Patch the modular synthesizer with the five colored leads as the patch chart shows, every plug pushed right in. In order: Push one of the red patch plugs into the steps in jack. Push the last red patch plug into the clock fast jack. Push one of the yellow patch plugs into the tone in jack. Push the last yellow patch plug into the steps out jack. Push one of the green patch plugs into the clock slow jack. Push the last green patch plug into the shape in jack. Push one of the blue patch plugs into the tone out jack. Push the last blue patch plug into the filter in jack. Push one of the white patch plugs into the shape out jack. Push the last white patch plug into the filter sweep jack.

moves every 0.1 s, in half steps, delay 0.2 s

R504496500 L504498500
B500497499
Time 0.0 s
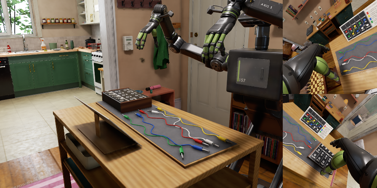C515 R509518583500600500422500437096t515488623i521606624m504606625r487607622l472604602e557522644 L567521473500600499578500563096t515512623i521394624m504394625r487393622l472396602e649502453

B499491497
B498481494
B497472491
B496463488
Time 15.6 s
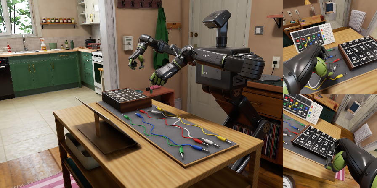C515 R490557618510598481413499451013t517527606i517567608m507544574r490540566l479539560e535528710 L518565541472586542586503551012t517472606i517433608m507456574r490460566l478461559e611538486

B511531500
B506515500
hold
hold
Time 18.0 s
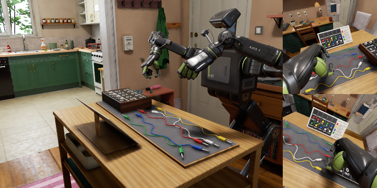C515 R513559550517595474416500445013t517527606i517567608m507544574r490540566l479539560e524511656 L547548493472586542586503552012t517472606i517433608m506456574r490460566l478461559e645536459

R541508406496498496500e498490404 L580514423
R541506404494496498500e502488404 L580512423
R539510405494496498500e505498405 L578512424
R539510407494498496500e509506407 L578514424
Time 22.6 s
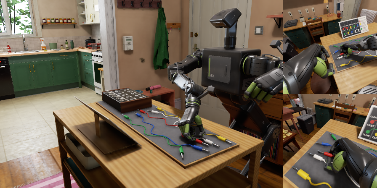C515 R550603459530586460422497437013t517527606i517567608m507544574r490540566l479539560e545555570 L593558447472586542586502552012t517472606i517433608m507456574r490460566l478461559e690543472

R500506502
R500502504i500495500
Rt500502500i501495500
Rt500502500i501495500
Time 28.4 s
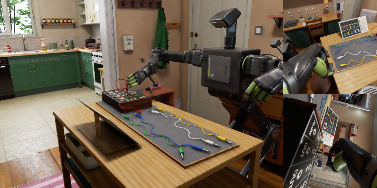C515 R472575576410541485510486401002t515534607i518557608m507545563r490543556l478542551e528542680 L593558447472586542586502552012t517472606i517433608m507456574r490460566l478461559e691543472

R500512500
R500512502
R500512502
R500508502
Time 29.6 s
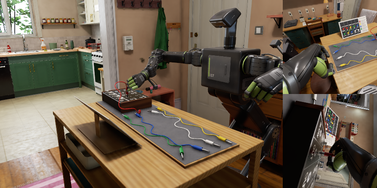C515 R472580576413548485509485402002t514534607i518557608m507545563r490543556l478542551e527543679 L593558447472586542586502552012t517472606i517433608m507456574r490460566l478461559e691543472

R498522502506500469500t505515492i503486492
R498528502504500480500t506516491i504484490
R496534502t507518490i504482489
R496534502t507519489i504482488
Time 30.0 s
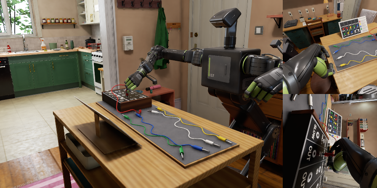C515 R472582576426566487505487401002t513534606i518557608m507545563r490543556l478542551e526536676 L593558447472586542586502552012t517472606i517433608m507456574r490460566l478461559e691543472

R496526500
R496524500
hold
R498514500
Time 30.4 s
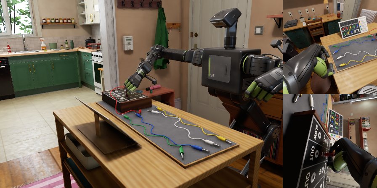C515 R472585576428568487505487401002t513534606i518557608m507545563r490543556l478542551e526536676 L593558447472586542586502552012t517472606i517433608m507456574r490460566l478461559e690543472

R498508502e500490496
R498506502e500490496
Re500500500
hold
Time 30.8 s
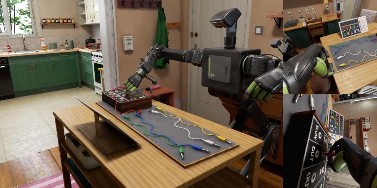C515 R472585576428569487505487401002t513534606i519557608m507545563r490543556l478542551e526535675 L593558447472586542586502552012t517472606i517433608m507456574r490460566l478461559e691543472

hold
R498506500
R496506500
R496510500
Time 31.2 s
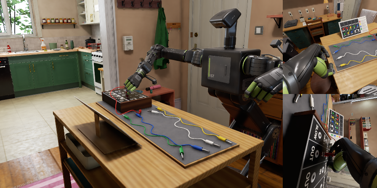C515 R472585576428569487505487401002t513534606i519557608m507545563r490543556l478542551e526535675 L593558447472586542586502552012t517472606i517433608m507456574r490460566l478461559e690544472

R496516500
R494522500
R492528501
R492528501
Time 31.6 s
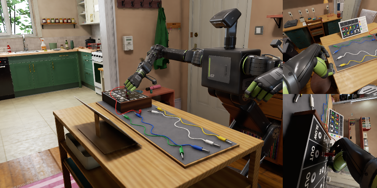C515 R472585576428568487505487401002t514534606i519557608m507545563r490543556l478542551e526535675 L593558447472586542586502552012t517472606i517433608m507456574r490460566l478461559e690544472

R492528501 L494500498500500500500
R492528501
hold
R494518500
R496510500
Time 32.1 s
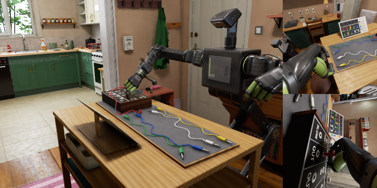C515 R472585576428568487505487401002t513534606i519557608m507545563r490543556l478542551e525536675 L593558447472586542586503552012t517472606i517433608m507456574r490460566l478461559e690544472

R496508500
hold
hold
hold
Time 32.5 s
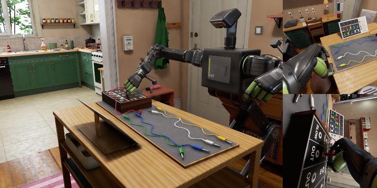C515 R472585576429569487505487401002t514534606i519557608m507545563r490543556l478542551e525535675 L593558447472586542586503552012t517472606i517433608m507456574r490460566l478461559e690544472

R498504500t506518490i504482489
R498500502t505513493i502488493m500499502r500499502l500499501
Rt504503499i500500498m500499506r500498506l501499503
R500502502t503494501i498509499m500497509l501498507
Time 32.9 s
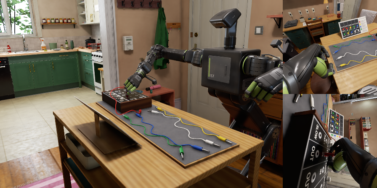C515 R472585576429569487505487401002t514534606i519556608m507545563r490543556l478542551e526535675 L593558447472586542586503552012t517472606i517433608m507456574r490460566l478461559e690544472

Rt502493501i495511499m500499508l500499504
R500502500t502492501i497510500m499500506r500500503l500499502
R504490502t501497499i499504500m499502506r500500504l500500502
R514476505500502498500t500500499i500500501m499502506r500500503
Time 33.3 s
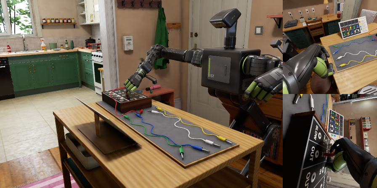C515 R472585576429569487505487401010t517528607i518565607m507542570r490540562l478540556e526535676 L593558447472586542586503552012t517472606i517433608m507456574r490460566l478461559e690544472

R529458508495506490500m500501503r500500502
R543446511493510483500m501500500r500500501l500500501
R559436515490514477500m500500499
R572434522488518475500
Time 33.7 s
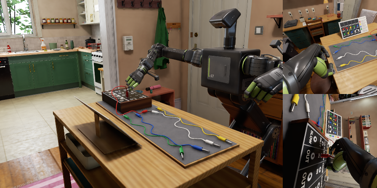C515 R477579577432572488501485401014t518527606i517567608m506544576r490540565l478540558e527533678 L593558447472586542586502552012t517472606i517433608m507456574r490460566l478461559e690544472

R573438540488518473500m500500499l501500501
R571448557488518471500
R567454567488518469500l501499501
R562458569488518471500
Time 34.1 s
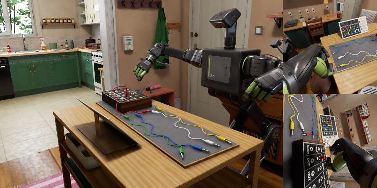C515 R492566583445583488486477404013t517527606i518567608m506544575r490540566l478540559e534532685 L593558447472586542586503552012t517472606i517433608m507456574r490460566l478461559e690544472

R547468560490514475500
R534478545492510481500
R516488525497506488500
hold
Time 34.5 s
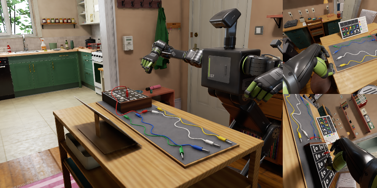C515 R505559597461591486470473408013t517527606i518567608m506544574r490540566l479539560e545538697 L593558447472586542586503552012t517472606i517433608m507456574r490460566l478461559e690544472

hold
hold
hold
hold
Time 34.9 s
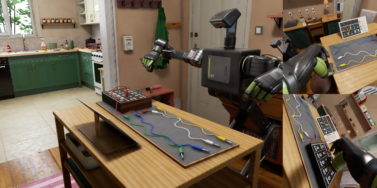C515 R506558599464592486468474409013t517527606i518567608m506544574r490540566l479539560e547540698 L593558447472586542586503552012t517472606i517433608m507456574r490460566l478461559e690544472

hold
R498500502
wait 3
Rt500499501i499501502
Rt501494509i498509510
Rt500482517i497523517
Rt499469516i498531513
Rt498469508i500525505
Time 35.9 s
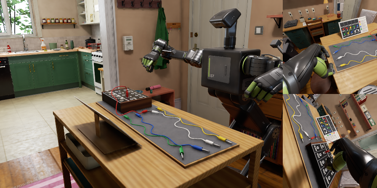C515 R506558599464592486468474409016t518526609i516569612m506544574r490540566l479539560e547540698 L593558447472586542586503552012t517472606i517433608m507456574r490460566l478461559e690544472

Rt499478500
Rt499490498i501507498
Rt499496499
hold
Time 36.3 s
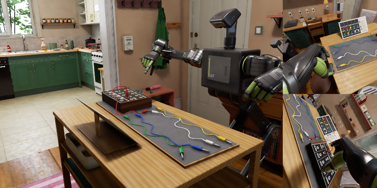C515 R506558599464592486468474409065t516492624i515601625m506544574r490540566l479539560e547540698 L593558447472586542586503552012t517472606i517433608m507456574r490460566l478461559e690544472

Rt499499500i500501500
hold
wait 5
R495504486502506500500t500508501i500485502
R491510469504512500500t500512501i500482502
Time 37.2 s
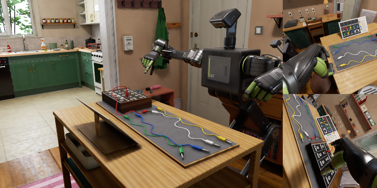C515 R506558599464592486468474409072t515488623i515605623m506544574r490540566l479539560e547540698 L593558447472586542586503552012t517472606i517433608m507456574r490460566l478461559e690544472

R490516453508516497500t500512501i500484501e454440451
R487518443510520497500t500512500i500488500
R485518439512522499500t500513500i500488500
R485522439510522499500t500513500i500488500
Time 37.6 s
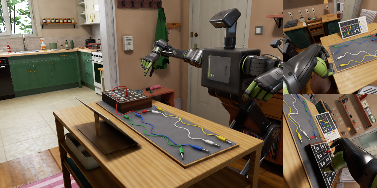C515 R505560593464593492461477411053t515499624i515589625m506544574r490540566l479539560e541533693 L593558447472586542586503552012t517472606i517433608m507456574r490460566l478461559e690544472

R487524439510520499500t500512500i500488500
R487524441510520499500t500511500i500489500
R485522441510522499500t500510500i500495500
R485524441510522499500t500509500i500495500
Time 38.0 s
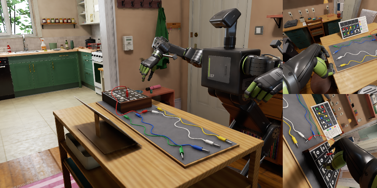C515 R502565579465593505447484417031t515513624i515574625m506544574r490540566l479539560e529520674 L593558447472586542586503552012t517472606i517433608m507456574r490460566l478461559e690544472

R485526443510520499500t500501499i500496499e476476398
R488528445510520499500t501510497i502484496m500500498r500500498l500501498e484480399
R488528445510522499500t500502499i500497499m499500500r501500500l500501500
R488530447510522499500t501514498i501489497m500500498r500500498l500500498
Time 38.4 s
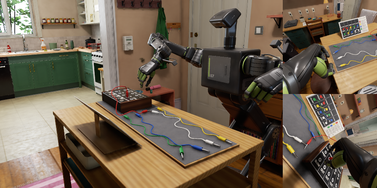C515 R499570567468593517434491425017t515524624i515567625m506544574r490540566l479539560e522513652 L593558447472586542586502552012t517472606i517433608m507456574r490460566l478461559e690544472

R488530455508520499500t500499502i499508502m500500501r500500501l500500501
R491530467508518499500t500503500i500499500
R494524478508516499500t500495501i499509502l500500501
R497518488504512500500t500497501
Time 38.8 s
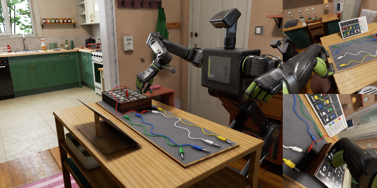C515 R497577555473592529423498436003t516532623i516557623m506544573r490540565l479539558e520513631 L593558447472586542586502552012t517472606i517433608m507456574r490460566l478461559e690544472

R498510496
R500502502500500500500
hold
hold
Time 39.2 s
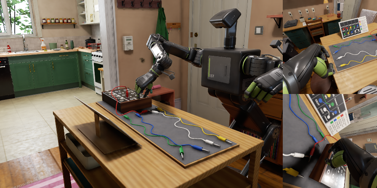C515 R496582551476591535418500443012t515527624i515566625m506544574r490540566l478539559e519515623 L593558447472586542586502552012t517472606i517433608m506456574r490460566l478461559e690544472

hold
hold
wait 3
R506486502 L484500521498508500500
R510470499 L463502541498514500500
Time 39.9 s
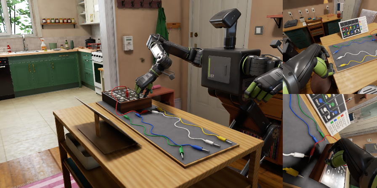C515 R496582552476591535418500443013t515527625i515566625m506544574r490540566l478539559e519515623 L593558447472586542586502552012t517472606i517433608m507456574r490460566l478461559e690544472

R516454505496500498500e509474509 L445506561498520500500
R525444516492502495500e510468527 L431506572498524500500
R537440535483502489500e509472559 L426508580498526500500
R544442555477502484500 L424510580498526500500
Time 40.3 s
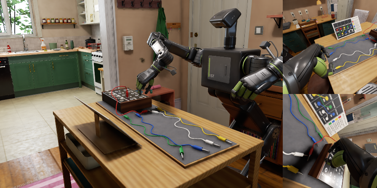C515 R498575552477592533418500443013t515527625i515566625m506544574r490540566l478539559e520512624 L584559456477587544591503541012t517472606i517433608m507456574r490460566l478461559e686543469

R538450573473502482500 L424510580498526500500
R525462586470504480500 L426510578496526502500
R507472594470504478500 L426512580496526502500e424498480
R494478597470502478500 L426512580498526500500e416492483
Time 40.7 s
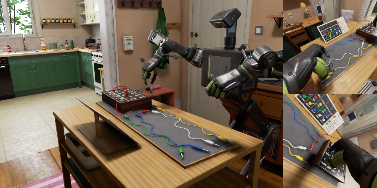C515 R507563566490599514417499445013t515527625i515566625m506544574r490540566l478539559e523510650 L566562475487588546598504520012t517472606i517433608m507456574r490460566l478461559e669543462

R484484600470502480500 L426512578498526500500
R478488598468504480500 L426516578496526500500
R474490596468504480500 L428518578496526502500
R472490597470504480500 L428518578498526502500
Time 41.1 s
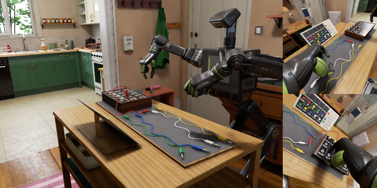C515 R505560584503600494416499446013t515527625i515566625m506544574r490540566l478539559e528520673 L552565490495588547600504502012t517472606i517433608m507456574r490460566l478461559e655542459

R469492595470502480500 L428518576498524500500
R469494595470502480500 L428520576498524500500
R467496595470504480500e537534531 L428522576498526502500e400504526
R467496591471504482500e553542538 L430524576498526502500e400504534
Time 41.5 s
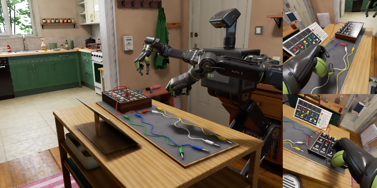C515 R499559603517594471414499448013t515527625i515566625m506544574r490540566l478539559e542536694 L536570507504589545598504483012t517472606i517433608m507456574r490460566l478461559e633544460

R474498572473502486500e542534525 L432528574496526502500e401508542
R482498554481502489500e525524514 L432532574496526500500
R492494527492502495500e510508505 L431532572498524502500
R498498506498500498500e504504500 L433538569498524502500
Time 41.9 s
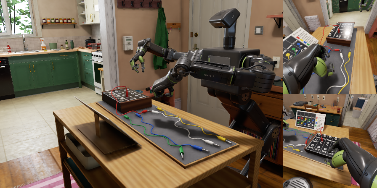C515 R493558621527584452413500450013t515527625i515566625m506544574r490540566l478539559e553546702 L521576523513590542593504463012t517472606i517433608m507456574r490460566l478461559e611545467

L437544567498526502500
R504496498500500500500 L439552565496526502500
L450552554496524502500
L463550541498522500500
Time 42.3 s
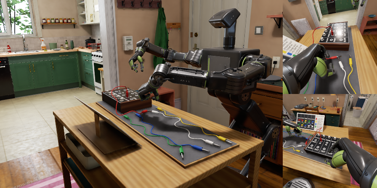C515 R492558623528582450413500450013t515527625i515566625m506544574r490540566l478539559e554547703 L507585538521590538584504446012t517472606i517433608m507456574r490460566l478461559e590550482

L478542524498518500500
L489532515498512502500
L496516504
L500504500
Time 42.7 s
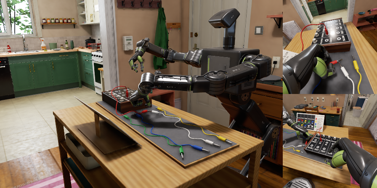C515 R492558623529582450413500451013t515527625i515566625m506544574r490540566l478539559e554547703 L499596546526591532574502433012t517472606i517433608m507456574r490460566l478461559e578554500

hold
hold
hold
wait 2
R506498496 L504498496
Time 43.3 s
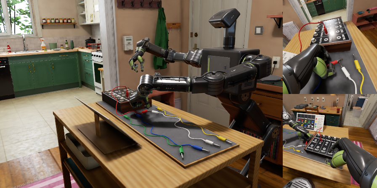C515 R492558623529582450413500450013t515527625i515566625m506544574r490540566l478539559e554547703 L499598547526591532574503432012t517472606i517433608m507456574r490460566l478461559e577555502

hold
L504498498
hold
hold
L506506502500498500500
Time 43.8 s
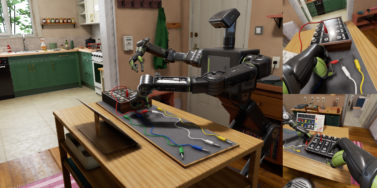C515 R493558622529582450413500450013t515527625i515566625m506544574r490540566l478539559e554547703 L499598546526591532574503433012t517472606i517433608m507456574r490460566l478461559e577555502

L508516503500496500500
L506524502500494500500
L504526502500494500500
L506524502500494500500
L504518502500496500500t500495500i501505500e506502496
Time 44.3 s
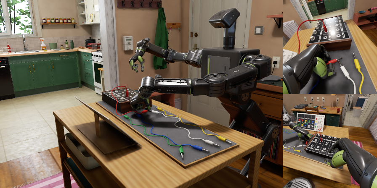C515 R493558622529582450413500451013t515527625i515566625m506544574r490540566l478539559e554547703 L499601547525591533575503434012t517472606i517433608m507456574r490460566l478461559e578558500

L504512500
L502508500i500505500
Li500505500
Lt500499500i499500500
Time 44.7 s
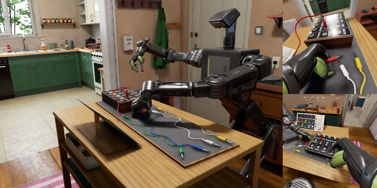C515 R493558622529582450413500451013t515527625i515566625m506544574r490540566l478539559e554547703 L500605547524591533577503437007t517469606i518437608m507456574r490460565l478461559e579559499

R502498498 L504504498t500499500i500499500
Lt500497500
Lt500497500
Lt500497500
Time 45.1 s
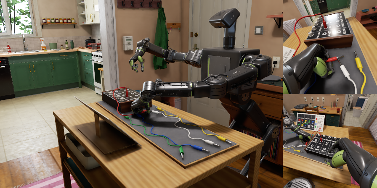C515 R493558622528582450413500451013t515527625i515566625m506544574r490540566l478539559e554547703 L500606547524591533577503437004t517467606i518438608m507456574r490460565l479461559e579559499

Lt500499500
Lt501498498i501505498m500500499
Lt501494496i502509496m500500497r500499498l500500498
Lt501490494i502512494r500500497l501500497
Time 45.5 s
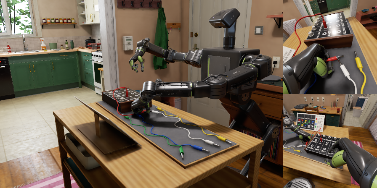C515 R493558622529582450413500451013t515527625i515566625m506544574r490540566l478539559e554547703 L500606547524591533577503437002t517464607i518437608m507456574r490460565l479461559e579559499

Lm500500497
Lm500500497r500500497l501499498
Lm500500497r500500497l500499498
Lt501490495i502510495m500500497l500500498
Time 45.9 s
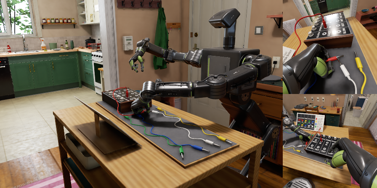C515 R493558622529582450413500451013t515527625i515566625m506544574r490540566l478539559e554547703 L499606548524591533577503437000t518464605i518440607m507456571r490460563l479461557e579559499

Lm500500497r500500497l500500498
hold
Lm500500497r500499497l500499498
hold
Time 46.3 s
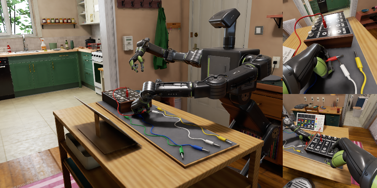C515 R493558622529582450413500450013t515527625i515566625m506544574r490540566l478539559e554547703 L500606547524591533577503437000t518463606i518440607m507456567r490460560l479460554e579559499

hold
L504492500498500502500m500499498r499499499l500499498
L504482502494500506500
L504468502489502513500t501492496i502509496r499499499
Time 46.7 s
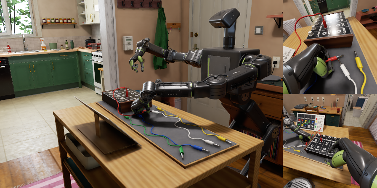C515 R493558622529582450413500450013t515527625i515566625m506544574r490540566l478539559e554547703 L500606547524591533577503437000t518463606i518440607m507456564r490459557l479459552e579559499

L506456502485506519500t500495498i501506498r500499499
L506448504480508524500t500496498i500505498r500498499
L504446506478508528500i500505498
L505446508478508528500r500499500
